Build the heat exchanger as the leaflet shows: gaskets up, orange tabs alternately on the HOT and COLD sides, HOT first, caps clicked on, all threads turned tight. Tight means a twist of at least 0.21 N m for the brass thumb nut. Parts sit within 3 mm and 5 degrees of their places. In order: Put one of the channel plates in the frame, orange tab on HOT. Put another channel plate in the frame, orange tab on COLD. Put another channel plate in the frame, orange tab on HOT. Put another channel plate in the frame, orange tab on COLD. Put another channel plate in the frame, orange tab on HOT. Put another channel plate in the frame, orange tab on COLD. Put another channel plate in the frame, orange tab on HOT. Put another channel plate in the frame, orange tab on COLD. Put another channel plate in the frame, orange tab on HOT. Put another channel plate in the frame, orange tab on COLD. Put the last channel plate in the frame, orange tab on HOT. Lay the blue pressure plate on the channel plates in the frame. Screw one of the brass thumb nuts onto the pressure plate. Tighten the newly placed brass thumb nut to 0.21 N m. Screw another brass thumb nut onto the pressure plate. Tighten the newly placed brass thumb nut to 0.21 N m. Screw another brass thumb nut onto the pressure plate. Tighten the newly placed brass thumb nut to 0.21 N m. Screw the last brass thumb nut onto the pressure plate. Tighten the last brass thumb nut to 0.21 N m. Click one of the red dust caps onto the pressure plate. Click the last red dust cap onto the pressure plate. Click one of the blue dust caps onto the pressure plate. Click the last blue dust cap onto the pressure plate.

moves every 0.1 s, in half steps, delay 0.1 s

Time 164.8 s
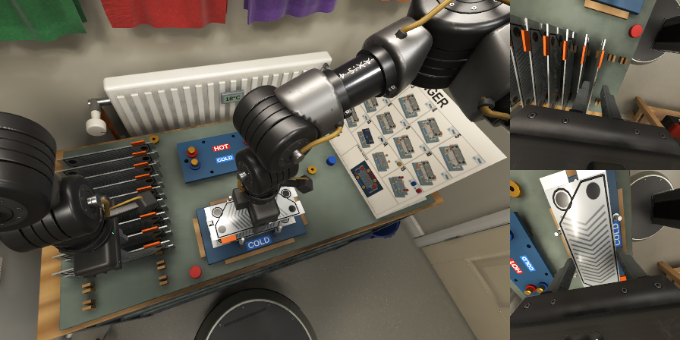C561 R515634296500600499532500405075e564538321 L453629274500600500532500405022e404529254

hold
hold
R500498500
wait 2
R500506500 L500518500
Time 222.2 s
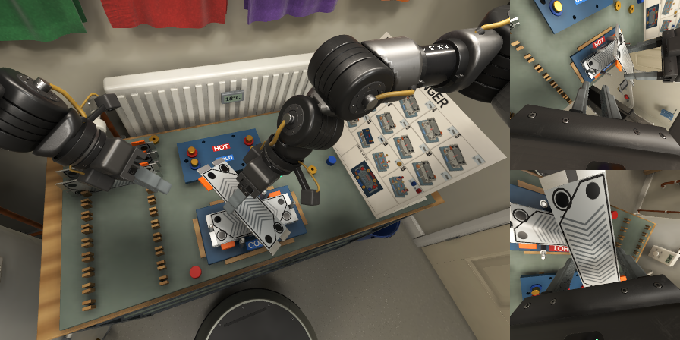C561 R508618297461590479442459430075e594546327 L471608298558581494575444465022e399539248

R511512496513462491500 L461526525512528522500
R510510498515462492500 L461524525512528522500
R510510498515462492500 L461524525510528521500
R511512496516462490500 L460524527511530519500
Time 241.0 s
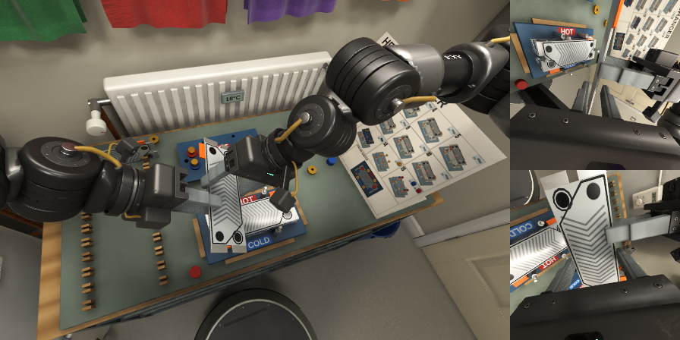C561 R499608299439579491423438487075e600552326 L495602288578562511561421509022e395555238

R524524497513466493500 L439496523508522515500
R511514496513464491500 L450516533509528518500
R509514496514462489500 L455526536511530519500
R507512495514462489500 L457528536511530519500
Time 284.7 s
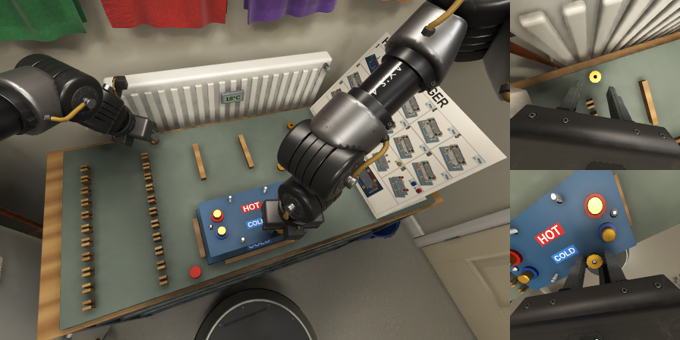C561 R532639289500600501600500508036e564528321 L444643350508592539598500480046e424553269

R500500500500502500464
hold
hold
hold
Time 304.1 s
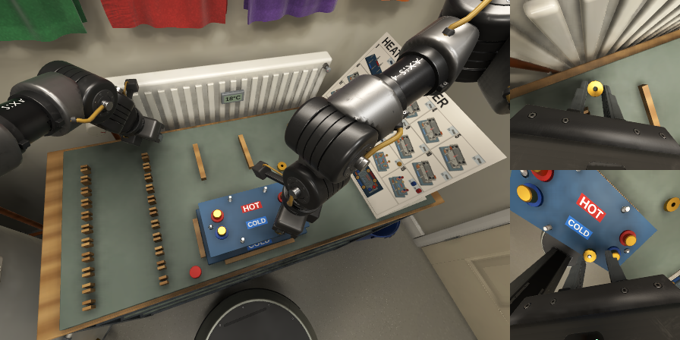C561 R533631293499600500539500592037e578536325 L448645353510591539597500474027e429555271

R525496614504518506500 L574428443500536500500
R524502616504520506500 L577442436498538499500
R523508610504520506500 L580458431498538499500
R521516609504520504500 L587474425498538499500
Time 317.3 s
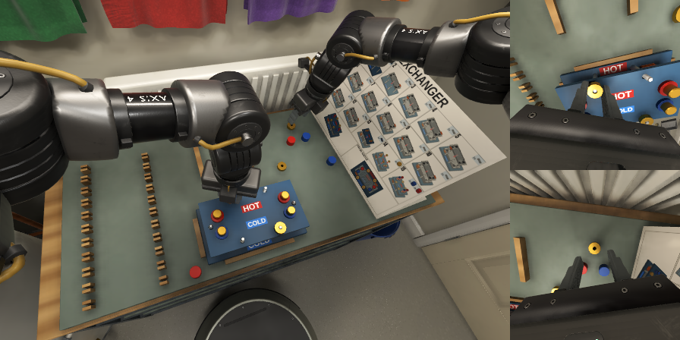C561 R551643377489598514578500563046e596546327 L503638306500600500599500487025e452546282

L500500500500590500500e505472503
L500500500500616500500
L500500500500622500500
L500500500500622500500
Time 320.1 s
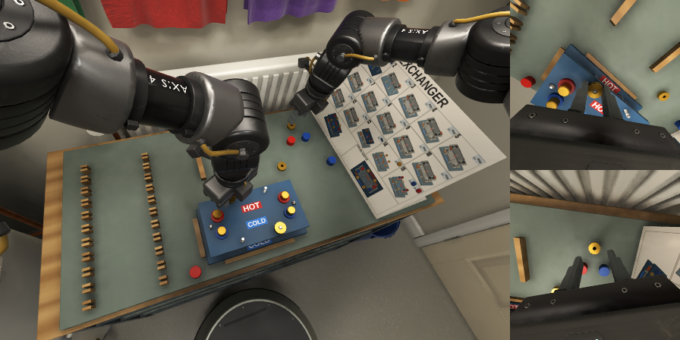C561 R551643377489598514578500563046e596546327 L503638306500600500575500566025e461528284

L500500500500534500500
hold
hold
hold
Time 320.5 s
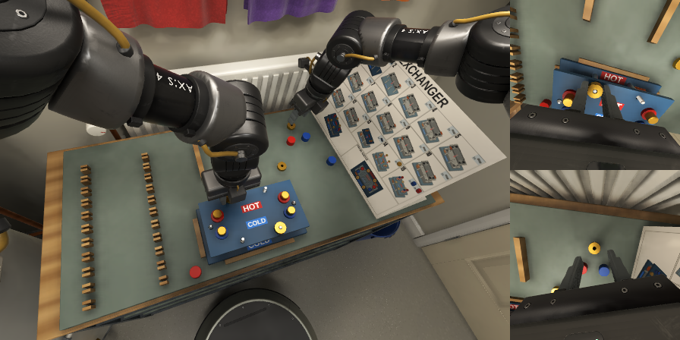C561 R551643377489598514578500563046e596546327 L503638306500600500593500536025e463526284

L500500500500500500511
hold
hold
hold
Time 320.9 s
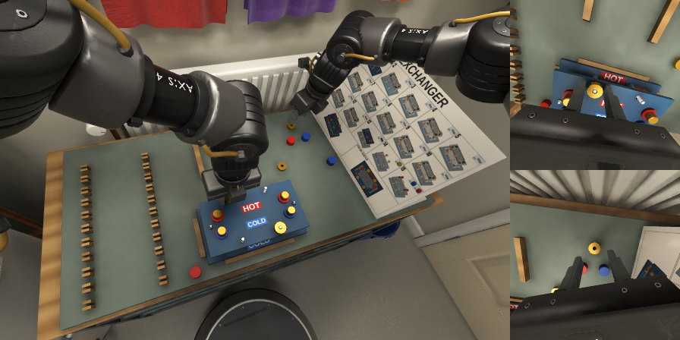C561 R551643377489598514578500563046e596546327 L503638306500600500593500535036e463526284

L498500499500476500500
L498500499500434500500
L500500500500400500500
L500500500500386500500
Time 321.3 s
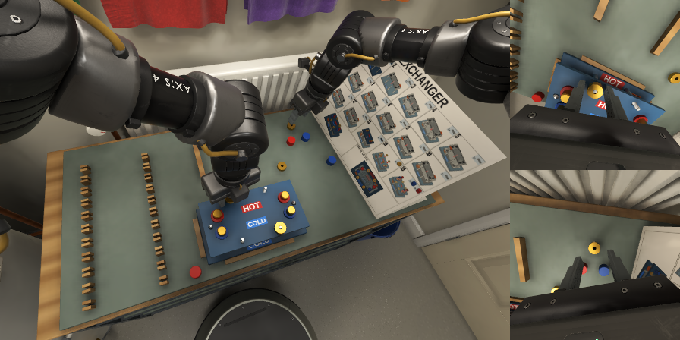C561 R551643377489598514578500563046e596546327 L503638306500600500581500559036e462527284

L500500500500382500500
L500500500500382500500
L501500498500382500500
L500500500500382500500
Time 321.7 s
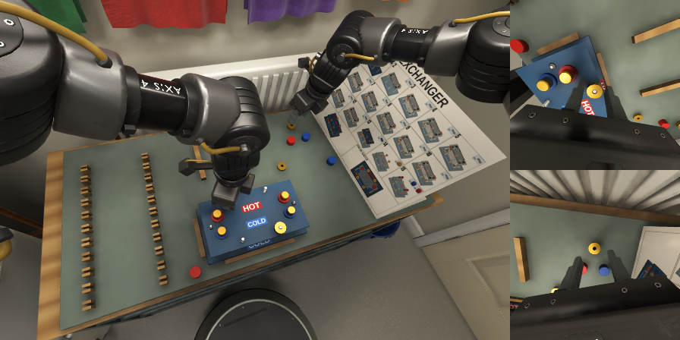C561 R551643377489598514578500563046e596546327 L503638306500600500515500599036e458533283

L500500500500384500500
L498500499500384500500
L501500498500384500500
L500500500500382500500
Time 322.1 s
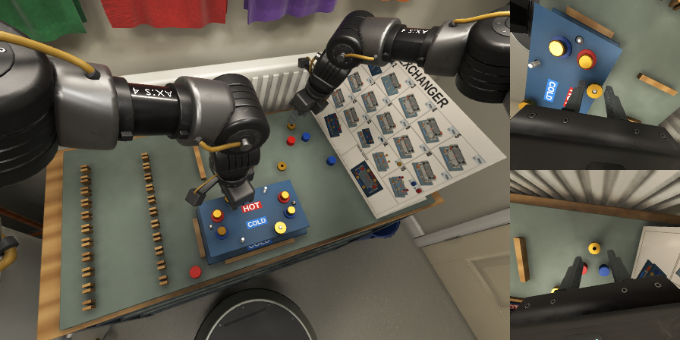C561 R551643377489598514578500563046e596546327 L503639306500600500441500581036e455540283

L500500500500384500500
L500500500500382500500e496512498
L501500498499384502500e501500498
L500500500499382502500e505494503
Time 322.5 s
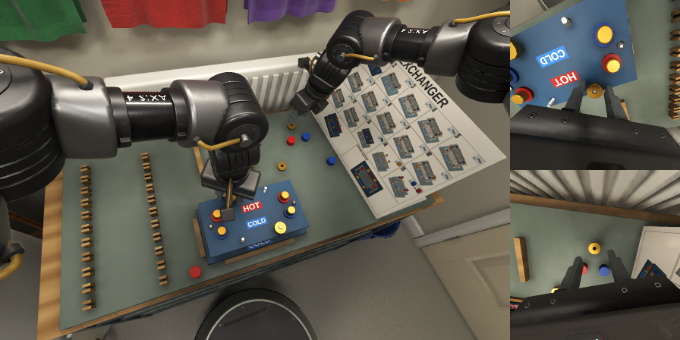C561 R551643377489598514578500563046e596546327 L503639306501600500401501516036e453545282

L500500500500382500500e500498500
L500500500502382501500e498500499
L500498500500382500500e502496501
L501502498500384500500
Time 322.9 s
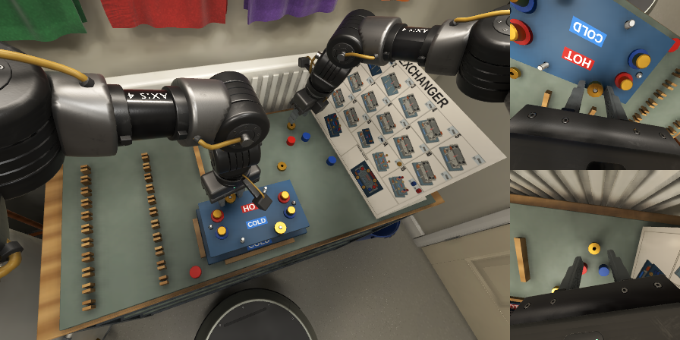C561 R551642377489598514578500563046e596545327 L503638306500600500419500441036e453544282

L500498500500382500500e498498499
L500500500500382500500e500502500
L500500500500382500500e504492502
L501500498500382500500
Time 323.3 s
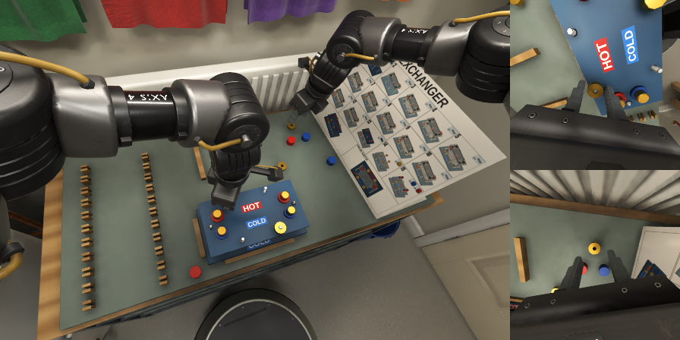C561 R551643377489598514578500563046e596546327 L503639306500600500484500401036e453544282

L500498500500384500500e502494501
L498500499498384499500
L500498500500382500500e502494501
L500500500500380500500e500502500
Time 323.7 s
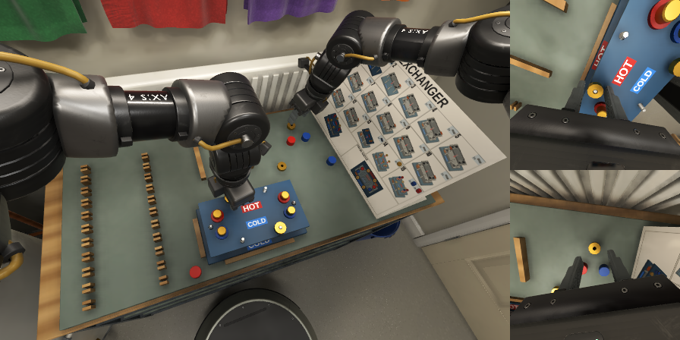C561 R551643377489598514578500563046e596546327 L503638306500600500558500419036e453545282

L500500500500406500500
L500500500500448500500
hold
L500500500500498500500
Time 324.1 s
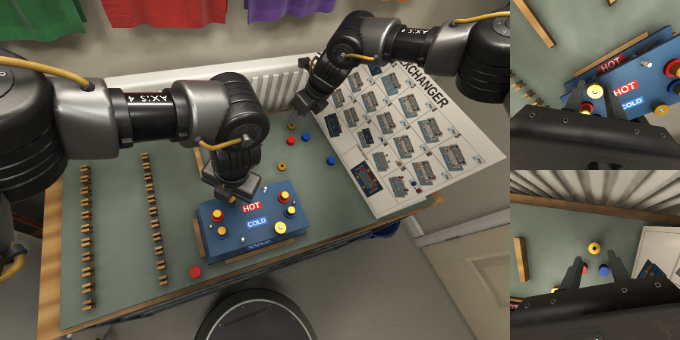C561 R551643377489598514578500563046e596546327 L503638306500600500591500459036e453546282

L501500498500500500464
hold
hold
L498500499
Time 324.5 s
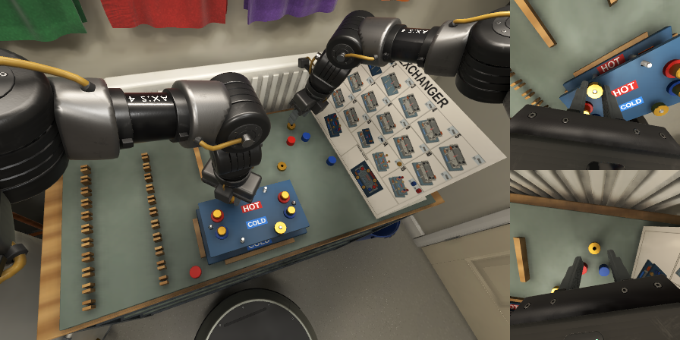C561 R551643377489598514578500563046e596546327 L503638306500600500591500460025e453546282

hold
hold
L500500500500524500500
L500500500500566500500
L500500500500600500500e511474505
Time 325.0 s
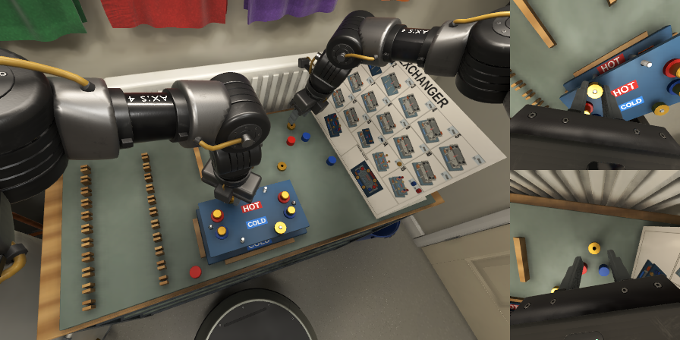C561 R551643377489598514578500563046e596546327 L503638306500600500590500456025e453546282

L500500500500614500500
L498500499500616500500
L498500499500618500500e512468506
L498500499500618500500
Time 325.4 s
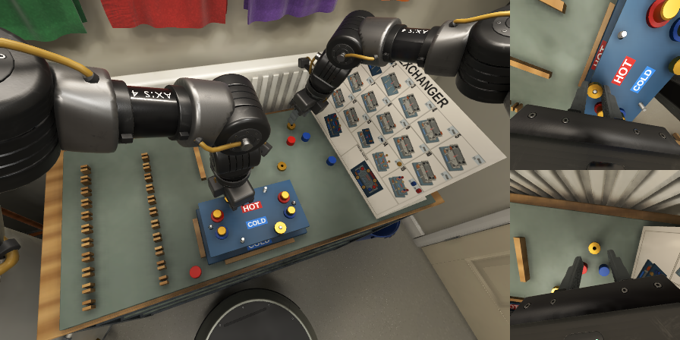C561 R551643377489598514578500563046e596546327 L503639306500600500539500408025e454541282

L498500499500618500500
L500500500500616500500
L500500500500618500500e523468503
L500500500500616500500
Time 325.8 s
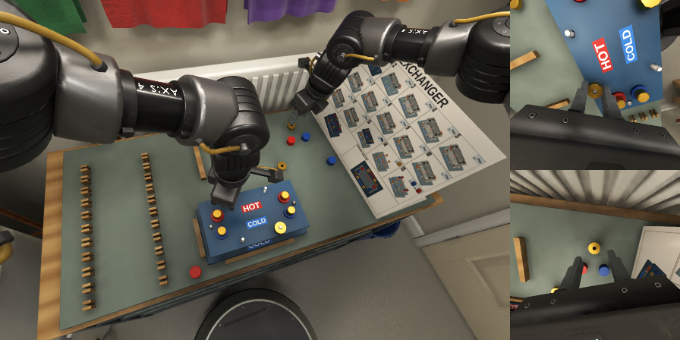C561 R551643377489598514578500563046e596546327 L503639306500600500462500407025e457535283

L500500500500616500500
L500500500500616500500e511490501
L499500502500618500500e502498501
L499500502500618500500e502500501
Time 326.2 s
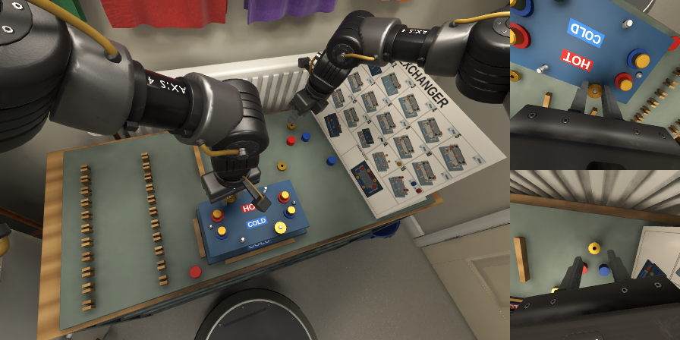C561 R551643377489598514578500563046e596546327 L503639306500600500408500461025e460530283

L499500502500618500500e500502500
L499500502500618500500
L500500500500618500500e500500500
L500500500500616500500e496502500
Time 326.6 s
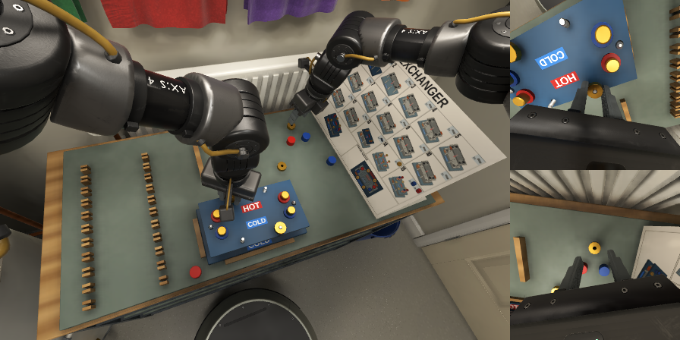C561 R551643377489598514578500563046e596546327 L503639306500600500407500538025e460530283

L500500500500618500500e496504500
L500500500500618500500e500506500
L500500500500620500500
L500500500500616500500e500498500
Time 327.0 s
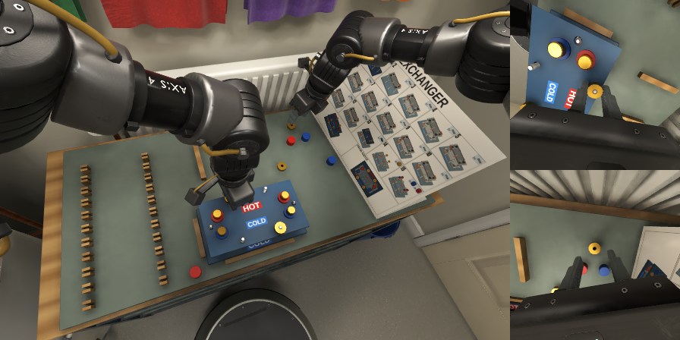C561 R551643377489598514578500563046e596546327 L503639306500600500461500592025e460530284

L500500500500618500500e500496500
L500500500500616500500e496504500
L500500500500618500500
L500500500500618500500
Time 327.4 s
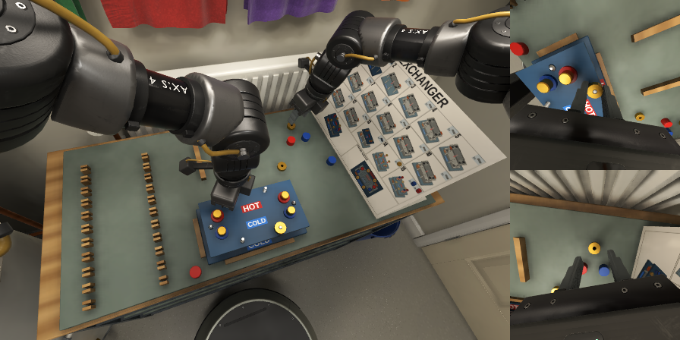C561 R551643377489598514578500563046e596546327 L503639306500600500538500593025e461530284

L500500500500618500500
L500500500500594500500
L500500500500554500500
hold
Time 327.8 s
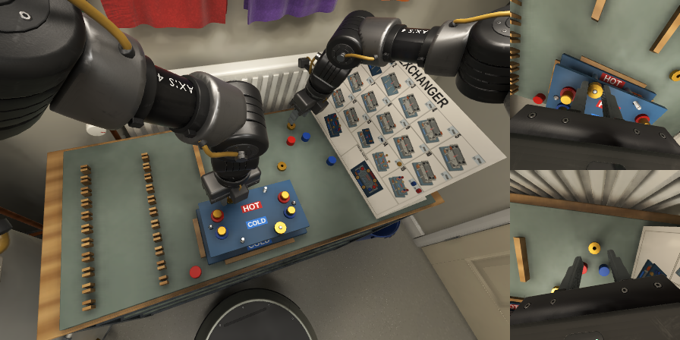C561 R551643377489598514578500563046e596546327 L503639306500600500590500543025e464526284

hold
hold
L500500500500500500511
hold
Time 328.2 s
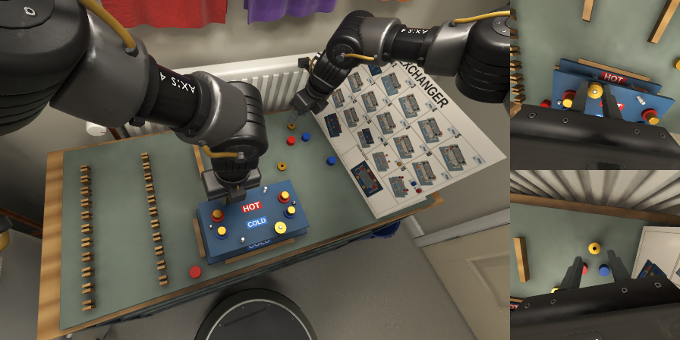C561 R551643377489598514578500563046e596546327 L503639306500600500594500535025e464525284

hold
hold
L498500499500492500500
L498500499500456500500
L500500500500414500500
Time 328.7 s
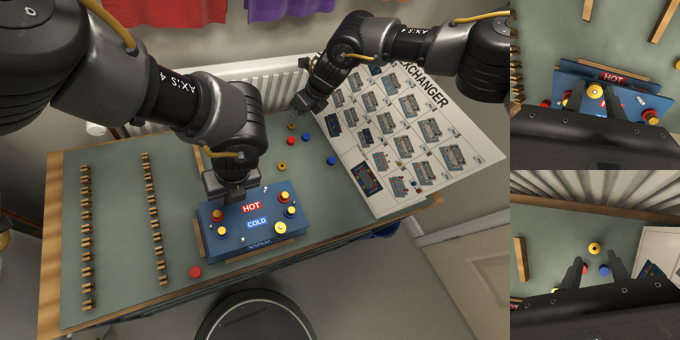C561 R551643377489598514578500563046e596546327 L503639306500600500593500536036e464525284

L500500500500388500500
L500500500500382500500
L500500500500384500500
L501500498500384500500
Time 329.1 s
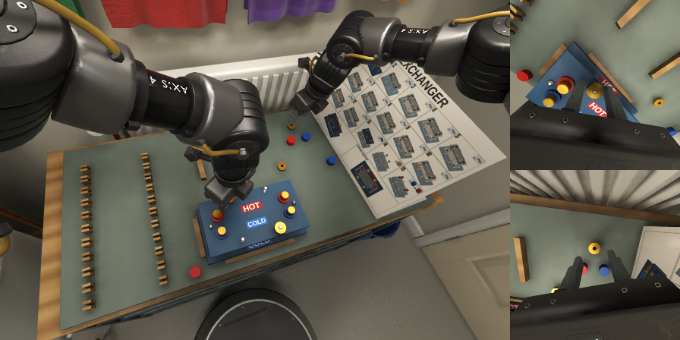C561 R551643377489598514578500563046e596546327 L503639306500600500552500585036e460530284

L501500498500384500500
L500500500500384500500
L500500500500384500500
L500500500500382500500
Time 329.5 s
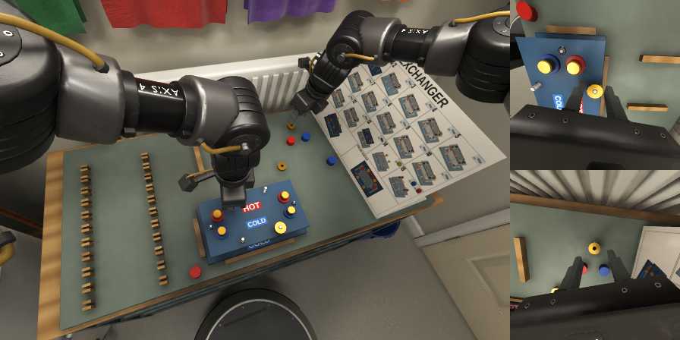C561 R551643377489598514578500563046e596546327 L503639306500600500477500597036e456537283

L501500498500382500500
L500500500502384501500
L500500500500384500500
L500500500500384500500e496516498
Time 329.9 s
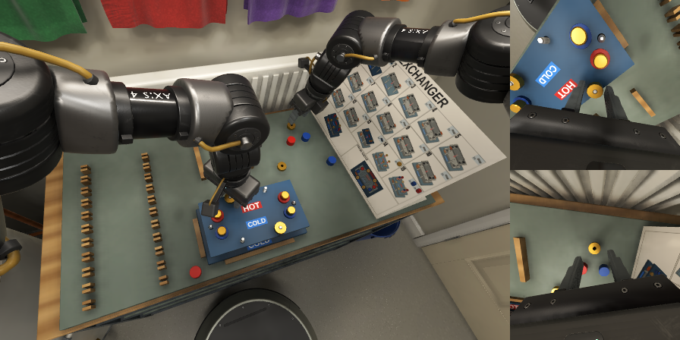C561 R551643377489598514578500563046e596546327 L503639306500600500415500552036e453543282

L500500500500382500500e502500501
L500498500499382502500
L500498500500382500500e500496500
L501500498500382500500e500498500
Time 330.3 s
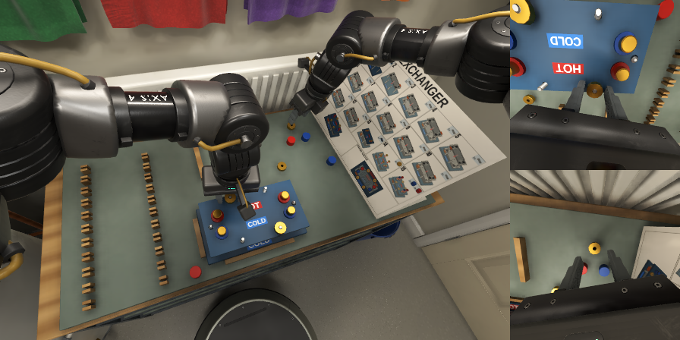C561 R551643377489598514578500563046e596546327 L503639306500600500403500477036e453545282

L500500500500384500500e502492501
L501500498500384500500
L500498500500384500500e502498501
L499500497500382500500
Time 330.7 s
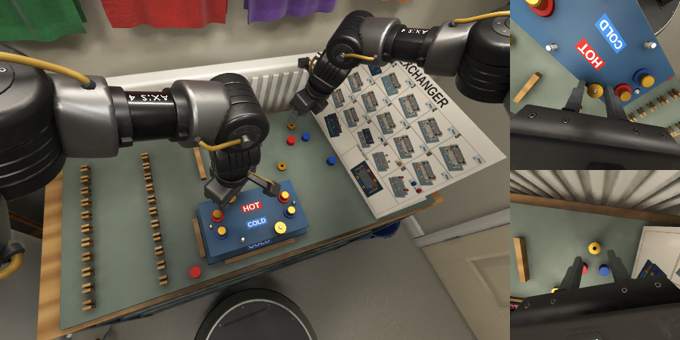C561 R551643377489598514578500563046e596546327 L503639306500600500447500415036e453545282

L500500500500382500500e502492501
L500502500500382500500
L500500500500384500500e504490502
L500500500498382499500
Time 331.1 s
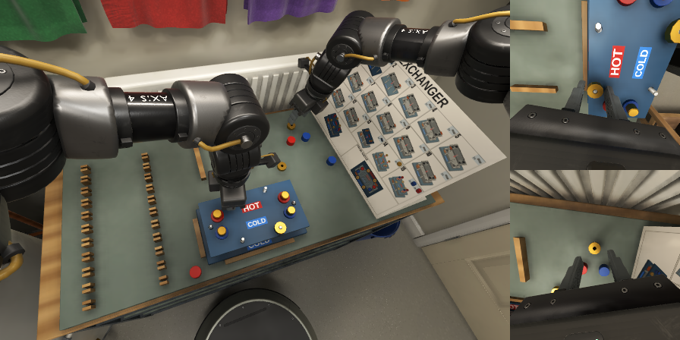C561 R551643377489598514578500563046e595546327 L503639306500600501523500403036e453545282

L500498500500382500500e502494501
L498500499500390500500e502502501
L499500497500426500500
L500500500
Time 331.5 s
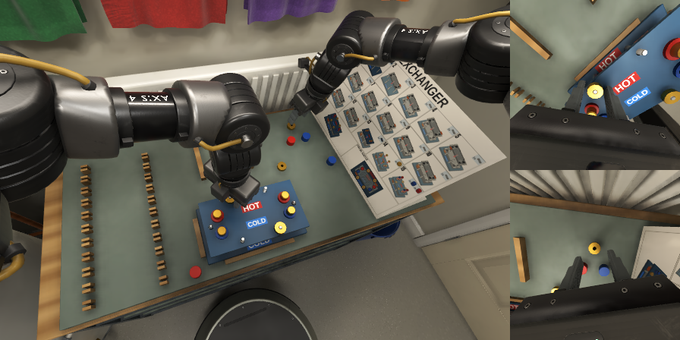C561 R551643377489598514578500563046e596546327 L503639306500600500584500446036e453545282

hold
L500500500500500500464
hold
hold
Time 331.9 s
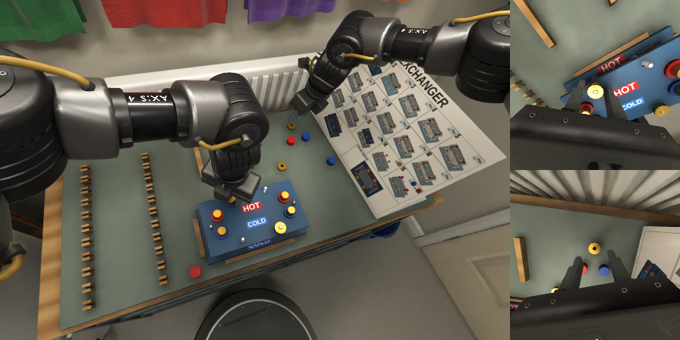C561 R551643377489598514578500563046e595546327 L503639306500600500591500459036e453545282

hold
L498500499500508500500
L498500499500544500500
L498500499500584500500e507472504
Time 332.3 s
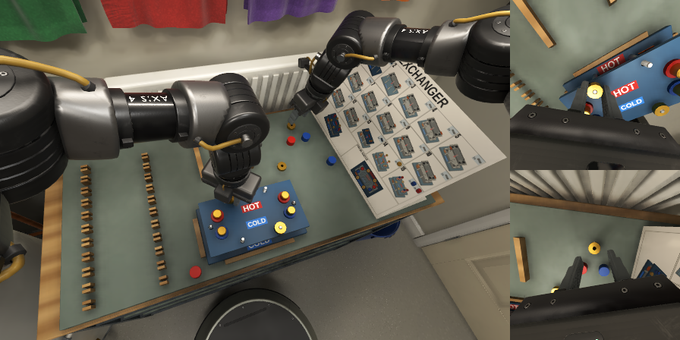C561 R551643377489598514578500563046e595546327 L503639306500600500591500458025e453545282

L498500499500610500500
L498500499500618500500
L498500499500618500500
L498500499500618500500
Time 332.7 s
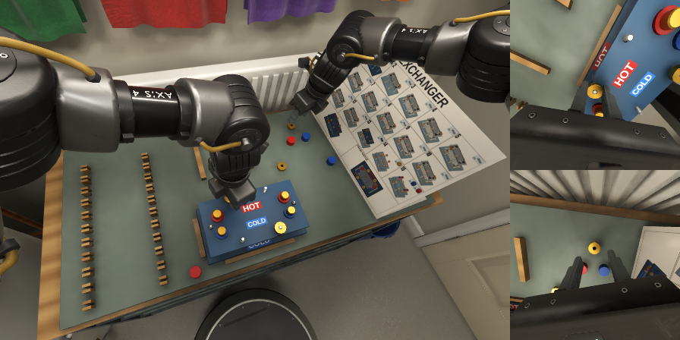C561 R551643377489598514578500563046e595546327 L503639306500600500548500412025e455540282

L498500499500618500500e517462506
L498500499500618500500
L498500499500618500500
L498500499500618500500
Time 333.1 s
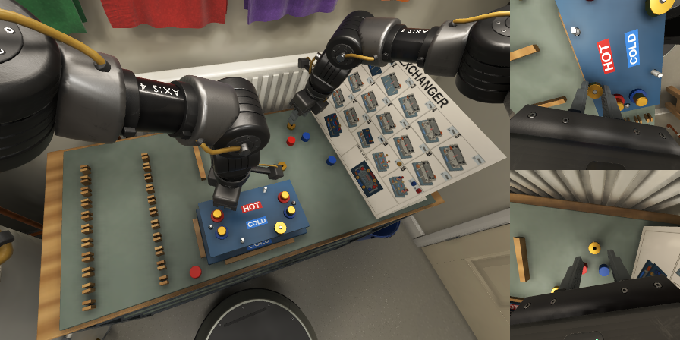C561 R551643377489598514578500563046e595546327 L503639306500600500471500404025e458534283

L499500502500618500500
L499500502500618500500e511486501
L499500502500616500500e500500500
L499500502500616500500e496502500
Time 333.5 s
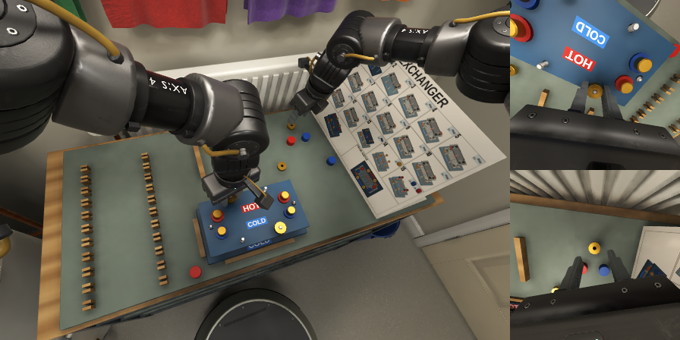C561 R551643377489598514578500563046e596546327 L503639306500600500412500453025e461530284

L499500502500618500500e496504500
L499500502500620500500
L499500502500618500500e500500500
L500500500500618500500e500502500
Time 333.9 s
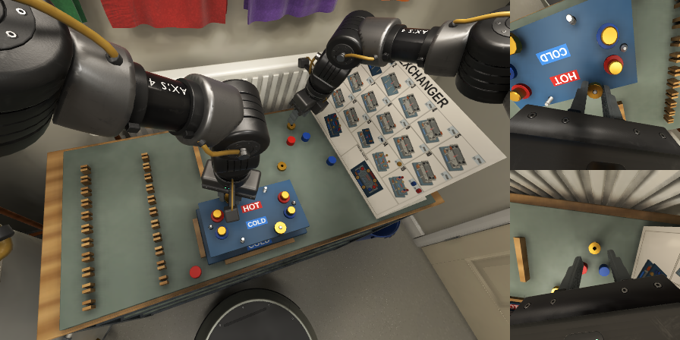C561 R551643377489598514578500563046e596546327 L503639306500600500404500529025e461530284

L500500500500618500500e496502500
L500500500500616500500e500502500
L500500500500618500500e500498500
L500500500500616500500e500500500
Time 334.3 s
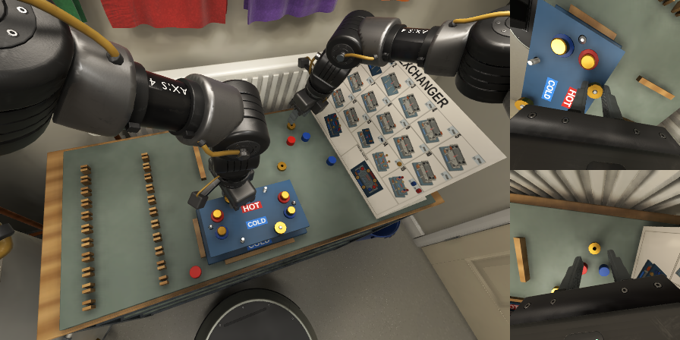C561 R551643377489598514578500563046e596546327 L503639306500600500453500588025e460530284

L500500500500618500500e500494500
L500500500498618499500e500498500
L500500500498618499500
L500500500500618500500
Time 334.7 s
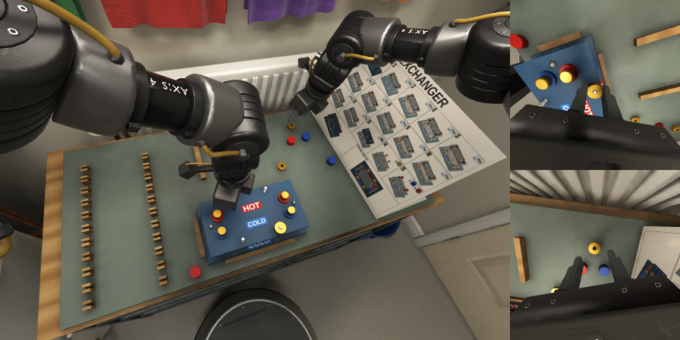C561 R551643377489598514578500563046e596546327 L503639306500600500530500596025e461530284

L500500500500618500500
L500500500500612500500
L500500500500574500500
hold
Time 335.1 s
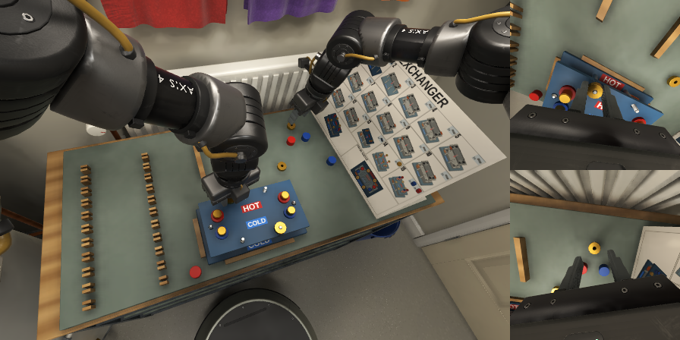C561 R551643377489598514578500563046e596546327 L503639306500600500588500548025e464526284

L500498500500506500500
hold
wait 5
L500496500500500500511
hold
